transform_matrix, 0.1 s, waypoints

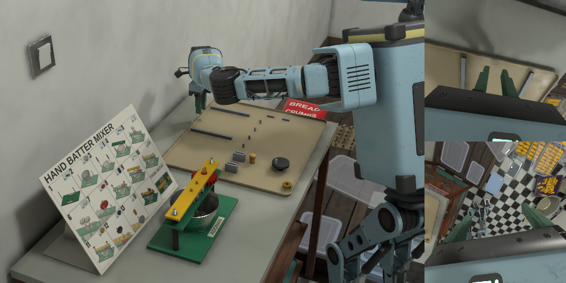R 383 -347 346, 0 0 -100, 0 -100 0, 110. L 565 476 56, -1 2 -100, 71 -70 -2, 26. Base. Camera -1156 1098 1067, 79 -31 -53, -36 -93 1
right matrix: 1.000 0.000 0.002 0.383 0.000 -1.000 0.001 -0.347 0.002 -0.001 -1.000 0.346; gripper: 0.110
left matrix: 0.702 0.712 -0.007 0.565 0.712 -0.702 0.015 0.476 0.006 -0.016 -1.000 0.056; gripper: 0.026
base: 0.000 0.000 0.000

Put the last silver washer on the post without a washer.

right matrix: 1.000 -0.001 0.000 0.382 -0.001 -1.000 0.000 -0.347 0.000 0.000 -1.000 0.346
left matrix: 0.708 0.707 -0.009 0.563 0.707 -0.707 0.014 0.477 0.003 -0.016 -1.000 0.055
